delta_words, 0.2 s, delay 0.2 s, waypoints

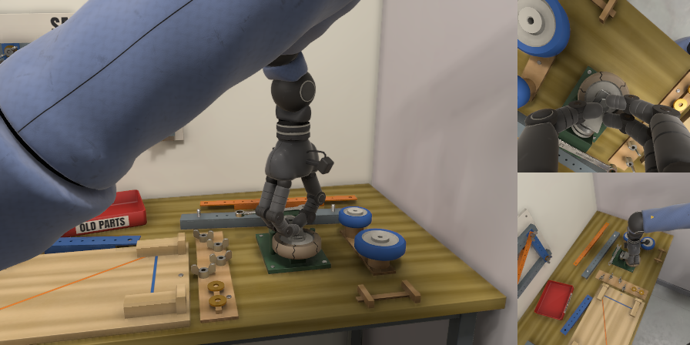R 59 363 788, 1 100 -1, -76 0 -65, 1, tips 0 -13 158, 15 12 161, -15 9 159. Base. Camera 434, -1 30 95, 100 2 0

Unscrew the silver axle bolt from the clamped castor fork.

R left 2 near 5 ccw 46 close 1t500501499i500495497m500500500 B500501500
